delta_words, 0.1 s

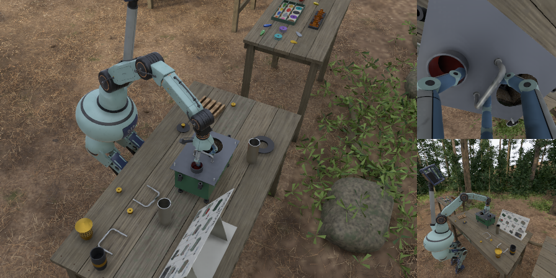R 40 1378 1243, 5 99 12, 42 -13 90, 56, tips 0 -50 147, 24 15 147, -26 16 146. Base. Camera 1575, 3 71 70, 100 -5 0

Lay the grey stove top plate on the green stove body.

R down 1 away 1 tipaway 0 open 46t500492500i527514499m476513500 B500500500
